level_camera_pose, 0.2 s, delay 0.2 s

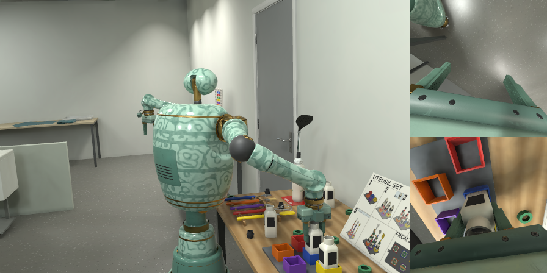R 369 602 1276, 0 100 0, 98 0 18, 49. L -369 355 2355, 0 100 0, -65 0 76, 110. Base. Camera 1502, -1 16 99, 100 5 0
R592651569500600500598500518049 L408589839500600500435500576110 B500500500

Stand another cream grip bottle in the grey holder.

R592653569501600500598499518039
